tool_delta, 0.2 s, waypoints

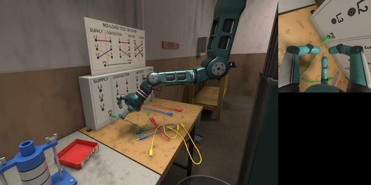R -102 281 641, -64 62 46, 25 -40 88, 25, tips 0 -21 137, 18 10 136, -18 10 137. Base. Camera 381, -1 27 96, 100 4 0

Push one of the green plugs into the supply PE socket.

R496497522494511500499t500500500i500501500m500500500 B500500500
